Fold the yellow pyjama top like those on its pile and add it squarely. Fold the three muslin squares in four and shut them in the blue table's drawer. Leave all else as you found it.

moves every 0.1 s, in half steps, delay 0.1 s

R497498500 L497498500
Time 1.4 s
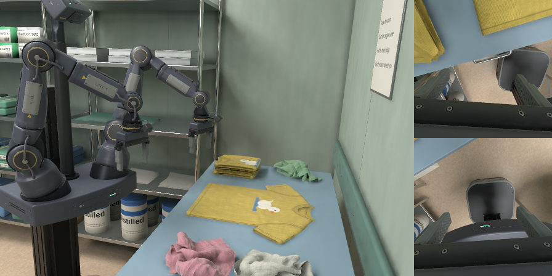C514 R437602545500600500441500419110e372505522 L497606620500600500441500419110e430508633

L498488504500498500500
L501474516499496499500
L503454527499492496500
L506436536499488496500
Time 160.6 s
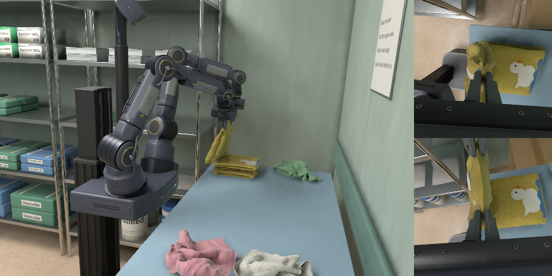C514 R524586646504581558595515473005e459516571 L532586676485599504595515473007e466507661

R530524488504500507500e541524500 L529522490502500509500
R529526490502500509500 L529526490502500509500
R529526490502500509500 L527528488504500507500
R529530490505500509500 L527528488504500507500
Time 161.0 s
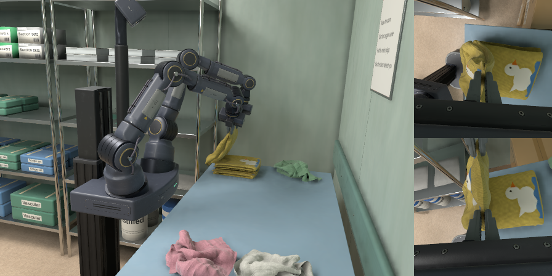C514 R532591644498580561594522473005e468521571 L540591674479598505594522473007e480509653

R526530490505500509500 L529528490502500509500
R527528488504500507500 L529528490504498510500
R526528490502500509500 L526528490504500510500
R526528490504500510500 L526528490502500509500
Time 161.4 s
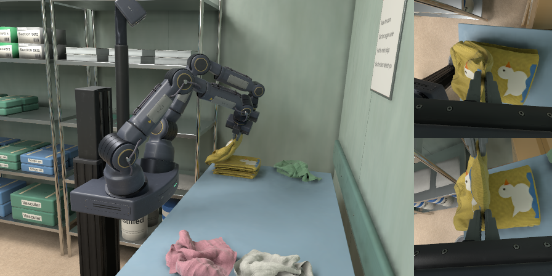C514 R538598642493577563592529474005e476527571 L547598672472596508592529474007e492513647

R526526490505500509500 L526526490502500509500
R527528491505502509500 L526526490502500509500
R526528490505502509500 L527528491502500509500
R526530490502500509500 L526530490502500509500
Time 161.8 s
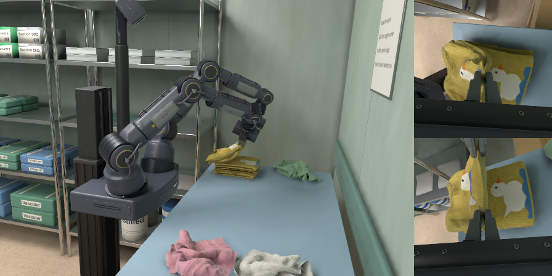C514 R545605641488575565590536475005e485535570 L553605670465593509590536475007e503520644

R526530490502500509500 L524530491504500510500
R526530490505500509500 L524528491504500510500
R526528490505500509500 L526528490504500507500
R524528491502500509500 L526528490502500509500
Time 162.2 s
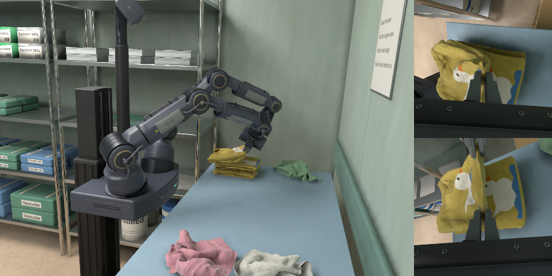C514 R551611639483572567587543476005e492545569 L559612669458590511587543476007e513529641

R524528491502500509500 L524528491502500509500
R524530491504502510500 L524530491504500510500
R523528490504502510500 L522528491502500509500
R517522492503500506500 L516522494503500506500
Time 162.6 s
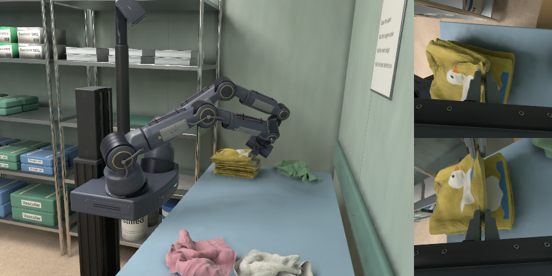C514 R557618637478569569583550476005e499558568 L565618667452587513583550477007e522540639

R509514495503500503500 L510512496501500504500
R502504496501500501500
L499500499
R496498498
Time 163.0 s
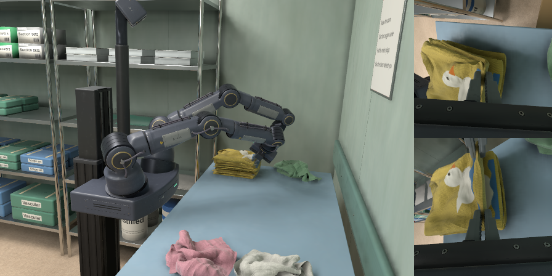C514 R560622636476567570582553477005e502566568 L568622666449585514582553477007e526546639

hold
hold
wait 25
R499502499501500501500 L500500497503500503500
R503506497504502504500 L504504496503500506500
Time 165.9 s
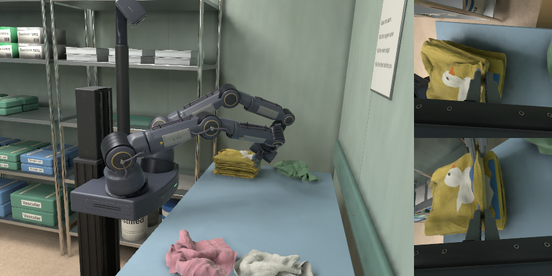C514 R560622636476568570582553477005e502566568 L568622666449585514581553477007e526546639

R506506497505502506500 L507506496503500506500
R503506497505502506500 L506504497503500506500
R500502497 L501502499
hold
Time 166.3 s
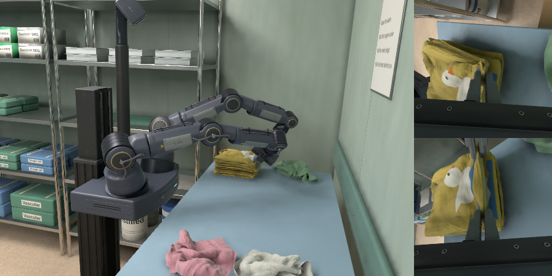C514 R562624636474564572579557478005e504572567 L570623665445582516579557478007e529551639

hold
hold
R496500498500500500519 L499496499500500500518
hold
hold
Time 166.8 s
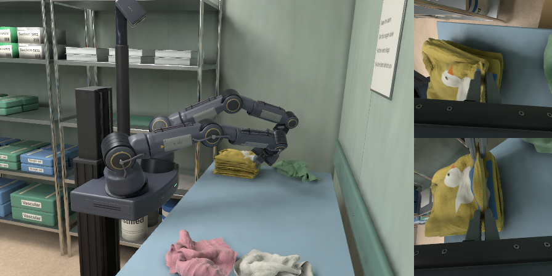C514 R562624636474564572579557478005e504573567 L570623665445582515579557478007e529552639

hold
hold
L496498498500500500497
L496498498500500500490
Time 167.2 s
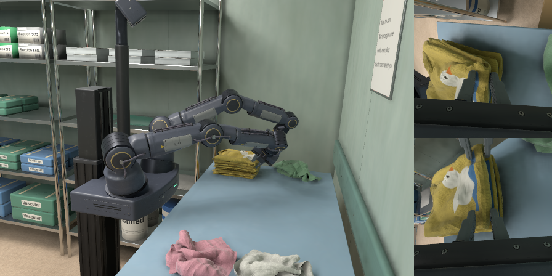C514 R562624636474564572579557478024e504573567 L570623665445582515579557478025e529552639

L497498500500500500490
L497498500501500499490
hold
L497498497500500500510
hold
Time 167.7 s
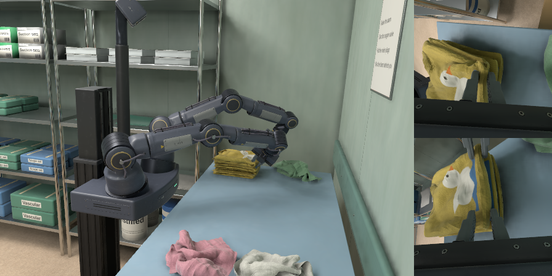C514 R562624636474564572579557478024e504573567 L570624665445582516579557478015e529552639

hold
hold
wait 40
L497496500
hold
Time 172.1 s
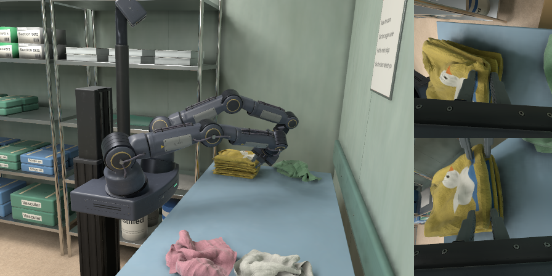C514 R562624636474564572579557478024e504573567 L570624665445582516579557478025e529552639

hold
hold
R504486496497500494500 L504488496499500493500
R514474492495498488504 L516478494498500489504
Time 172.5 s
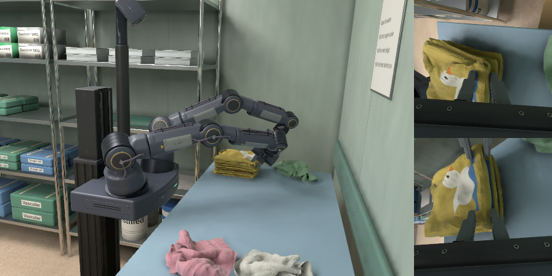C514 R562624636474564572579557478024e504573567 L570623666445582515579557478025e529552639

R517464489494498484500 L520466492494502484500
R516462488491500484506 L519462494491506481507
R510458488491502487500 L509458495491514481500
R502458487492504491500 L502458496492520486500
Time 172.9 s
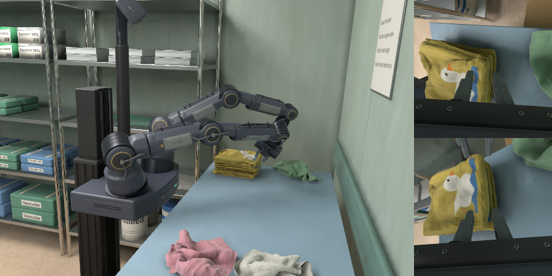C514 R567616634481571568585547475030e504572568 L575616664456589513585546473032e526547640

R495460483492504494500 L499460496492524488500
R492462480492504494500 L496462496492524488505
R490466477492504494500 L495462494489522488500
R485464473492504494504 L493462495489522488500
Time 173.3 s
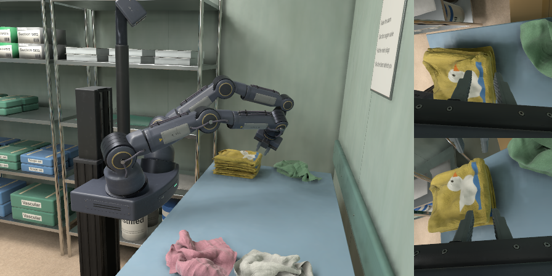C514 R567608631487576564586541470030e501561567 L575608664467593514582535455037e520536640

R481464468492504494500e469434499 L490464495491522487500
R480466464492504494505 L488464492492522488505
R475468461492504494500 L485464492492524488500
R472470455492504494500 L480466494492524488500e460464507
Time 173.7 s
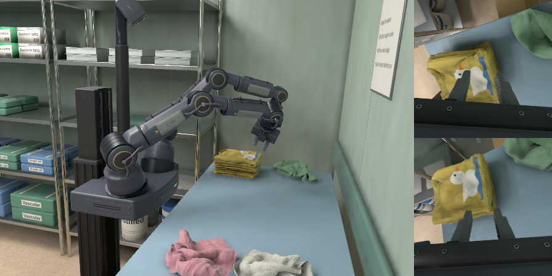C514 R563601624492580559587535465035e494546566 L573600663478597511576524440042e511527642

R466470452490504493500 L476468492489522488500e456464508
R465472448492506494503 L473468492489522488505e453464517
R461474443492504494500 L469470493492522488500
R457478439490504495500 L465472492492524488500
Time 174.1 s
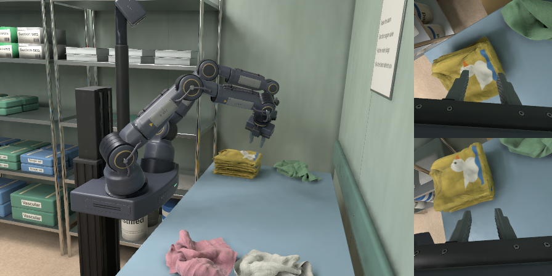C514 R557595613498584555587528460038e484531562 L568594661489599507566513426047e501518645

R454480436490504495500 L459474491490524490500
R453482434492504494500 L456476491490522490504
R457486442493504495500 L459480494493516490500
R466490458494502497503 L469486493495512494500
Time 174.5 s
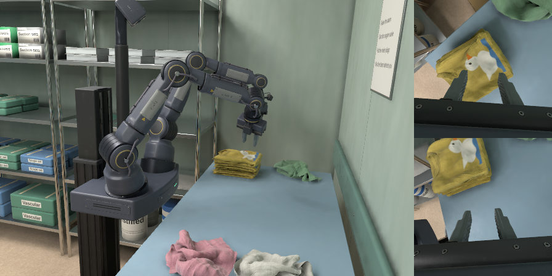C514 R547591599504587549587522455038e473519556 L560589660498600502553503415051e487511651

R484496477 L483492497497506497500
R495498491
L499498499500500500500
R497498500500500500503
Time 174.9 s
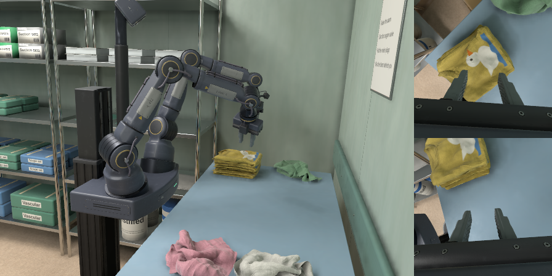C514 R545590595505588548587520454041e468515552 L557588659500600500549500413051e481509653

L496498498
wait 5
R499498499
hold
hold
hold
L509506492502506496500
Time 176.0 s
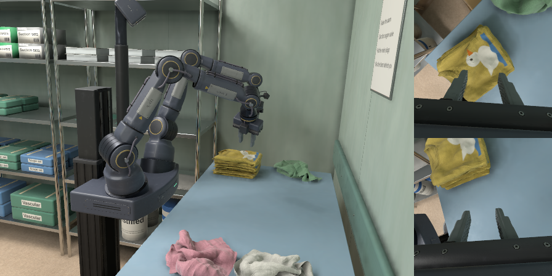C514 R545590595505588548587520454041e468515553 L557588659500600500549500413051e481509653

L522518482502510490496
L536528472505516485500
L548536464506520480494
L554538461505522479500
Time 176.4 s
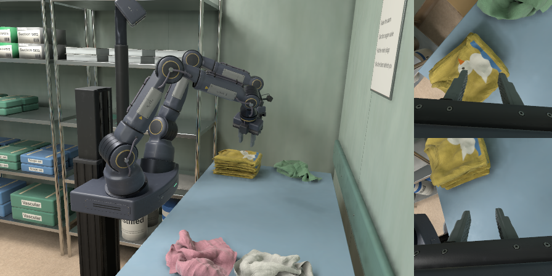C514 R545590595505588548587520454041e468515553 L564593655508600502541499409047e483510652

L552538462505522479500
L554540461507522478500
L553538460507522478495
L553538460505524479500
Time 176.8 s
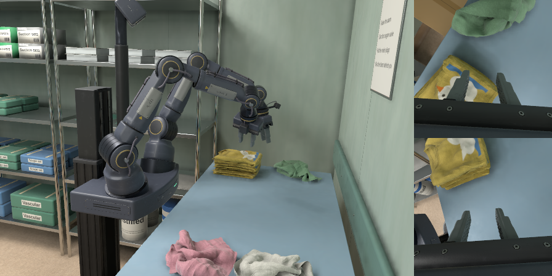C514 R545590595505588548587520454041e468515553 L576602647524597504525498403040e489512648

L553538460505524479500
L551536461505522479500
L551536461507522478496
L553538460507522478500
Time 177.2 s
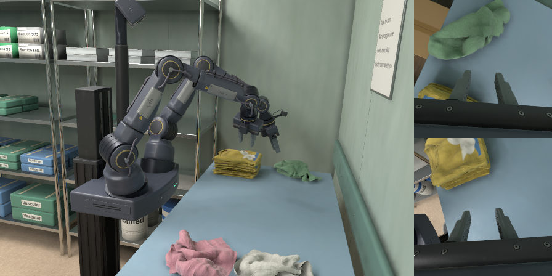C514 R545590595505588548587520454041e468515553 L588610639539592503507500400036e497516644

L551536461505522479500
L542528469503518483500
L528518477502512487500
L513508488502506493500
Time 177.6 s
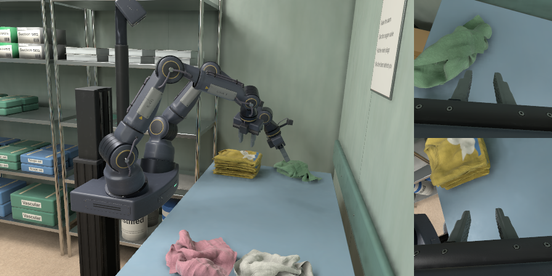C514 R545590595505588548587520454041e468515553 L599618631551586500493504400036e505521640

L503502494
hold
hold
R496498493499504501500 L499498496501494499500
R492496486497506503500e493498507 L500498492500488497500
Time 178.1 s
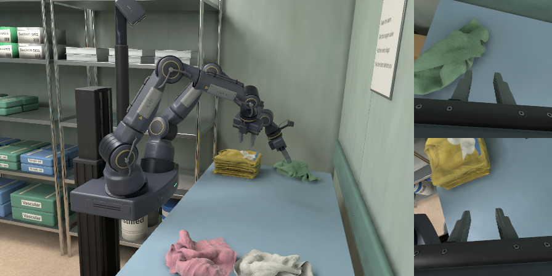C514 R545590595505588548586520454041e468515553 L600619630553585499492504400036e506522638

R488496478496510504500 L501498486500482497500
R485494473494512503500 L503498486502476496500
R484494468493514504500 L505498485502474493500
R483494467493514504500 L505500485502474493503
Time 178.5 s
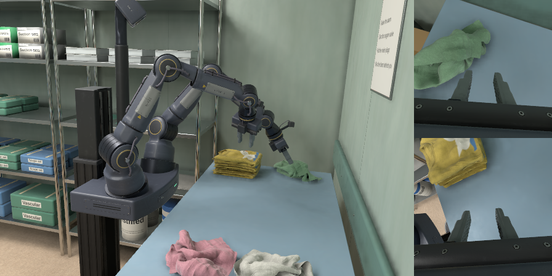C514 R543589590506590544582520447041e464513553 L601619628555583508507505400036e506523626

R483494467493514504500 L506500489502474496500
R483494464493514504500 L507498490502474496504
R482496462493514507500 L506500492502474496500
R479496462493512507500 L505500493500474494500
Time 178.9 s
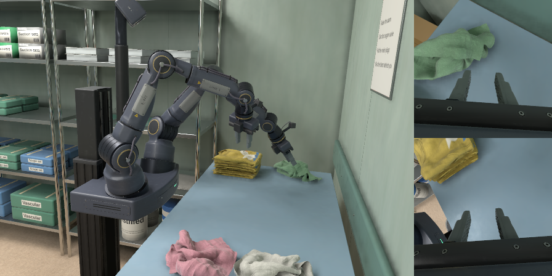C514 R540589583507592538575520437041e460511551 L603619625555581520526505404040e506527613

R479496462493514504500 L505502493500474494500
R480496461493514504500 L505502493503474494503
R479498460493514504500e485492498 L504502496503474494500
R479498457493514504500e483492499 L504502496500476494500
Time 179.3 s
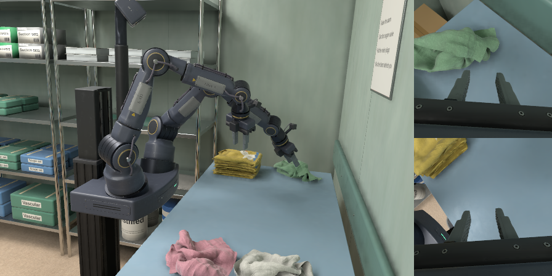C514 R536588575508594533568519429041e457509550 L604620624553579530543505410043e507531604

R478496458491514505500 L503502497500474494500
R478498455493514507500 L503504500502474496500
R478498455491514505500 L503504500502476496500
R475500452491518505500 L503504500502478496500
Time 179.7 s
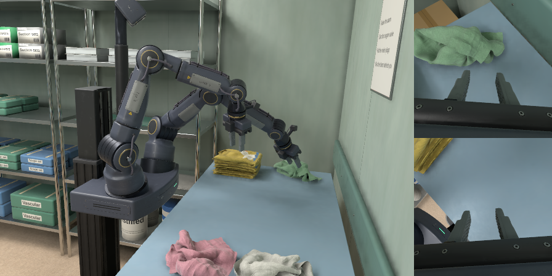C514 R532588566507596527559518422041e453507549 L606621624549577540560504420043e508538596

R475498452490520507500 L503506503502480496500
R475498450487520507500 L504508504503484494503
R474498445487522507500e486496505 L507512507503484494500
R472500444487522507500 L508512509502482496500
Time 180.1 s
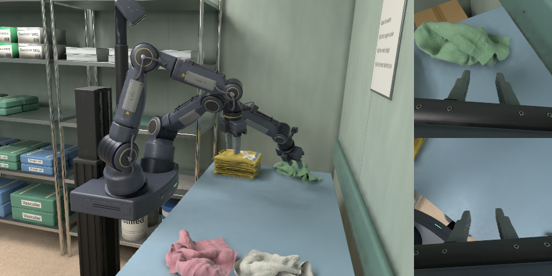C514 R527588555506598518547513413041e449506547 L607623624545575549571503430043e509545591

R472500444487522507500 L508514512502482496500
R470498441487522507500 L508514512503484494500
R468498439488522508500 L508514514503484494500
R470498438488522508500 L508516514502482496500
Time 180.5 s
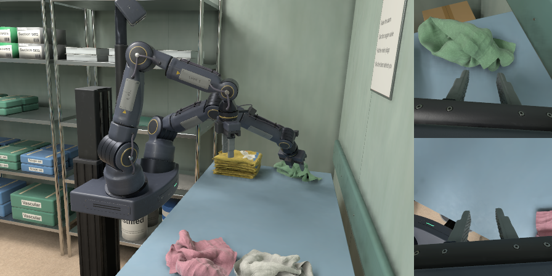C514 R522588542504600508531507405041e445505547 L609626626541572556580501440046e513552590

R475500450488518505500 L508514512502486496500
R482500465493512504500 L505510509500492497500
R488498481496506501500 L500504506501496499500
Re502502509 L497500503500498500500
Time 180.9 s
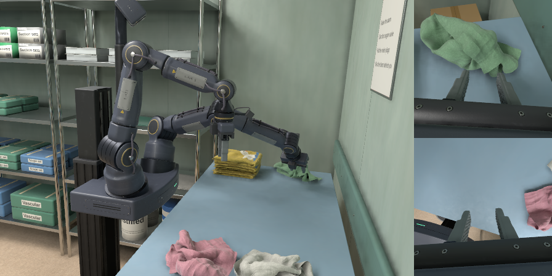C514 R517588531500600501518501402041e443504545 L611629629537571561586500449046e516558590

R497498500500500500500
hold
R499500501
hold
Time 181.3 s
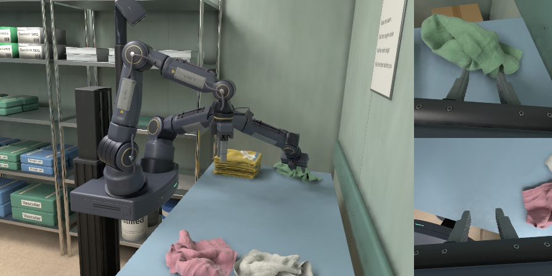C514 R516588530500600500517500401041e443504546 L611629629536571561586500449046e516559590

R498500504 L499500501
R498500504
hold
L499498501
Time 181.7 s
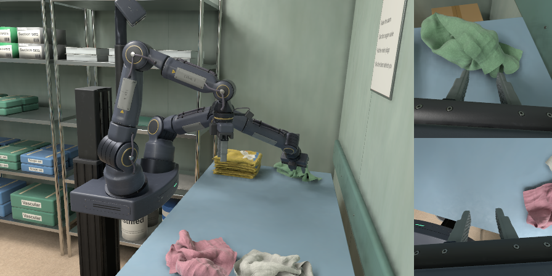C514 R517588530500600500517500401041e443505546 L611630629536571561586500449046e517559590

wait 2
L503502503501498499500
L505506506501496499500
L508512512500492500500
L509512513500490500500
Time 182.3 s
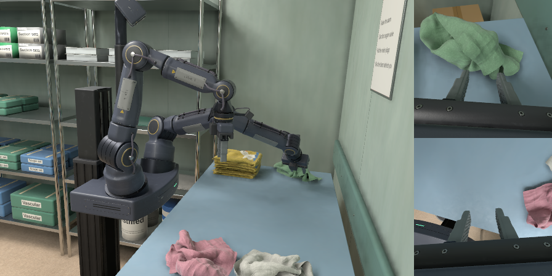C514 R517588530500600500517500401041e443505546 L612631630535570562587500451046e518561590

L511516515501490499500
L511516515501490499500
L508512512501492499500
L505508509501494499500
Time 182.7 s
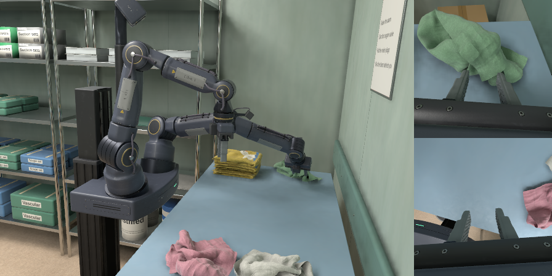C514 R517588530500600500517500401041e443505546 L615635633530570565591500458046e522567594

hold
hold
L499498501500500500500
hold
